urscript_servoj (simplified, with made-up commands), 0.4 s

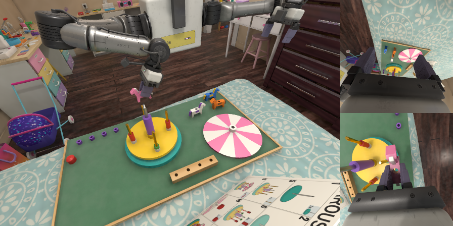R joints 114 49 -118 129 88 -101 -15, 400 -289 191, 1 -49 -87, -100 -2 0, 20. L joints 87 70 -66 118 108 -98 -36, 419 321 290, 1 -24 -97, 100 4 0, 94. Torso joints 169. Base. Camera 926 -345 542, -70 20 -68, 36 93 -9
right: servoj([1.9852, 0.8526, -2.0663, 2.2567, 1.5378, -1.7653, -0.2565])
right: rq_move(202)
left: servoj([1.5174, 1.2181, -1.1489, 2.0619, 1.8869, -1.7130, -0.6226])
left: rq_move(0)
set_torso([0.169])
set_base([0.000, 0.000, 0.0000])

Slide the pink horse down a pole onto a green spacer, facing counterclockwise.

right: servoj([1.9775, 0.8507, -2.0703, 2.2024, 1.5219, -1.7669, -0.2993])
right: rq_move(231)
left: servoj([1.5176, 1.2173, -1.1489, 2.0610, 1.8866, -1.7132, -0.6229])
set_base([0.000, 0.000, 0.0001])
